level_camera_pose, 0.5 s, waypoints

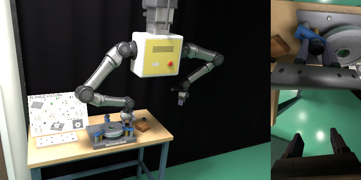R 451 769 1741, 0 100 0, 44 0 90, 66. L -4 827 1416, 0 100 0, -96 0 -28, 35. Base. Camera 945, 2 37 93, 100 -7 0
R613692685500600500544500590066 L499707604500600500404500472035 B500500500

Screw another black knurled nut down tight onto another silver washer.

L499707604500600500404500473050
